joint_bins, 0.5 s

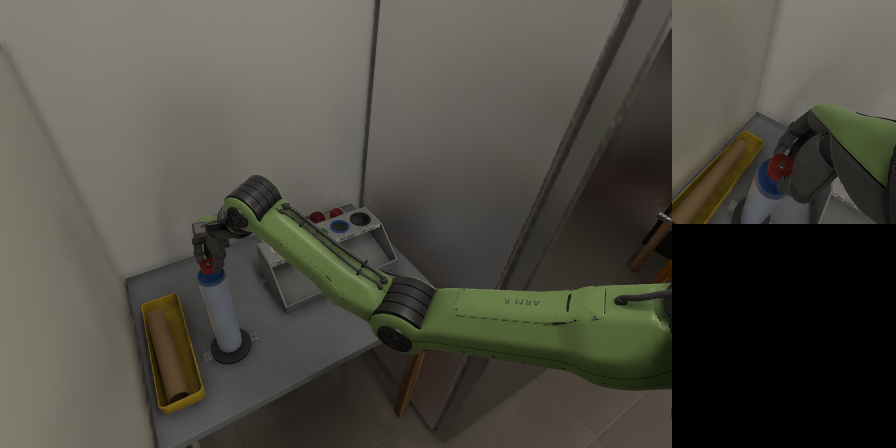R joints 53 8 66 -80 32, 741 -239 288, 14 22 -96, 85 -52 1, 20, tips 6 30 123, 25 65 125, 5 65 125, -10 43 56. Torso joints 735. Base. Camera 332 137 813, 28 -71 -64, -92 -38 2

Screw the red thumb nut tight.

119 129 141 132 159 20 128 128 128 128 128 128 128 128 128 128 128 128 128 128 128 128
